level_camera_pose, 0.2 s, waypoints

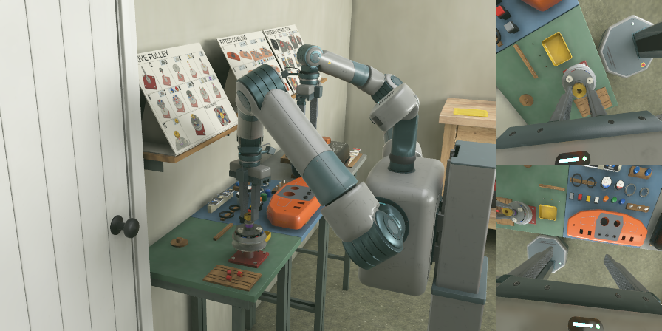R 206 477 1846, 0 100 0, 40 0 92, 128. L 6 678 1578, 0 100 0, 76 0 -65, 32. Camera 1632, 0 31 95, 100 0 0
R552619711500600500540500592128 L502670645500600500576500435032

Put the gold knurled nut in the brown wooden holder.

L502667645500600500575500434000
